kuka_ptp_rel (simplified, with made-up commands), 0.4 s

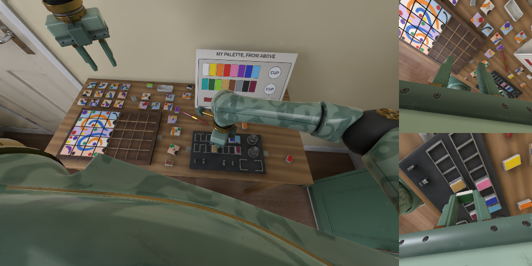R joints 75 8 -99 97 98 -98 33, 365 24 71, 0 -1 -100, 100 -2 0, 29. L joints 118 79 -104 112 -123 119 -147, 392 410 297, -1 0 -100, 65 -76 0, 44. Torso joints 366. Base. Camera 117 20 583, 44 15 -88, 31 -95 0

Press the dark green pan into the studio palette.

R: PTP_REL {A1 -2.68, A2 -8.52, A3 -0.93, A4 -6.21, A5 -1.68, A6 -0.24, A7 -10.51}
R: GRIP(0.2)
